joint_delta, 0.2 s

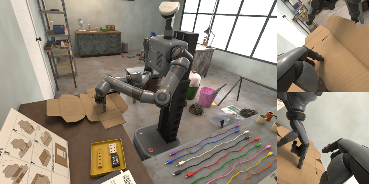R joints -13 17 -51 118 -68 -61 73, 457 -54 84, 62 -8 -78, 77 -10 63, 77, tips 16 -19 119, 29 105 124, 6 44 75, -13 40 67. L joints 36 30 -39 93 70 -71 -40, 558 31 14, 1 -1 -100, -10 100 -1, 70, tips 17 12 122, 29 -104 124, 6 -44 75, -13 -40 67. Torso joints 652. Base. Camera 687 891 614, -38 -78 -49, -91 41 4

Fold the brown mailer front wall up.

R561444519479559425440483t501511504i500500500m500500501r500500500 L498495493484499505490502t501500500i500498499m500500501r500500500 B500500500
